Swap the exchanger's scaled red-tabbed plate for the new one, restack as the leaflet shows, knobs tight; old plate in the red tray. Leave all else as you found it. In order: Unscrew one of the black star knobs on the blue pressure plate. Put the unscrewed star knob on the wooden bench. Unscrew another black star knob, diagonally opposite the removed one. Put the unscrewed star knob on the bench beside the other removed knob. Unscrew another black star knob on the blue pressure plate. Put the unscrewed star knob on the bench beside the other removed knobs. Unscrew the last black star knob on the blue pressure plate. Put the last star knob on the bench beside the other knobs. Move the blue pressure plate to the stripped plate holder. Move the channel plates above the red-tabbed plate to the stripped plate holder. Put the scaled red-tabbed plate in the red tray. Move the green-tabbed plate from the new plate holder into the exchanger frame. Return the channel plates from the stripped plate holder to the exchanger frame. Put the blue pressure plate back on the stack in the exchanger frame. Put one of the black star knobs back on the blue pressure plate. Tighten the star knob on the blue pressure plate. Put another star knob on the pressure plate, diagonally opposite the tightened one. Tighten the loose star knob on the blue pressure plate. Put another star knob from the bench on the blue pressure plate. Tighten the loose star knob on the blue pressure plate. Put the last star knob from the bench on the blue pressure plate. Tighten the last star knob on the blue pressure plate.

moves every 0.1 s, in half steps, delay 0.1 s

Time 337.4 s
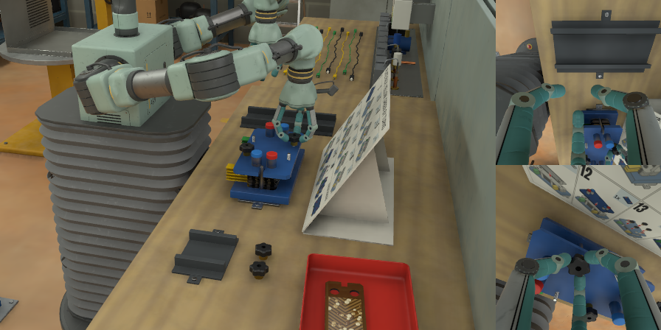C527 R532646578498600505454504411028t500480645i520507645m480514646e484590524 L515629649500600499596500529043t500529647i526485646m475485646e519592715

R494494501497648508500
R493494503497648508500
R493494503497648508500t500528483i461486472m536474470
R493494503499648509500
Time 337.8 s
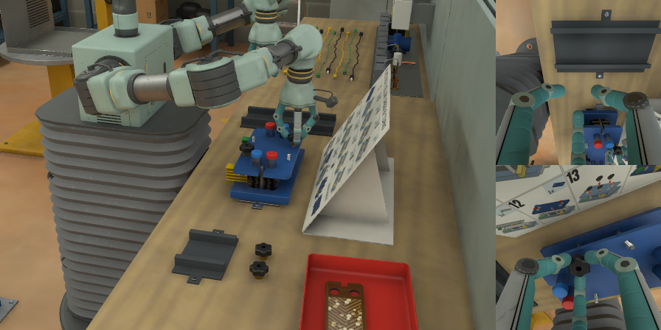C527 R533646577499600505406500465028t500480645i520507645m481514646e484593524 L515629649500600500596500529043t500529647i526485646m475485646e519592715

R495494504499648509500
R494494506499648509500
R496496507499648509500
R496496507497648508500
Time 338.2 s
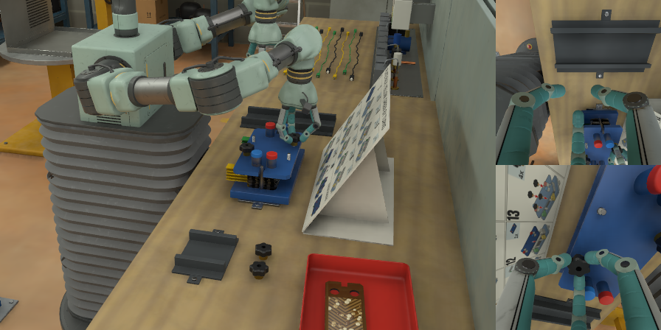C527 R532646577498600505416496555028t500480645i519508645m480513646e485597524 L514629648500600500596500529043t500529647i526485646m475485646e519592715

R498496506497648508500i461487472e509532504
R498496506497648508500
R498496506498648506500
R500496507498648506500
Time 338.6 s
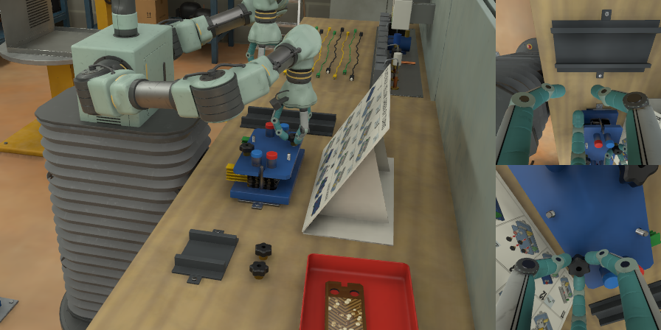C527 R532646577498600504485495599028t500480644i519509645m479513646e487602524 L514629648500600500596500529043t500529647i526485646m475485646e519592715

R501496506498642506500
R501496506499602504500
R502496504501558503500
Rt500527484i460486471m538476469
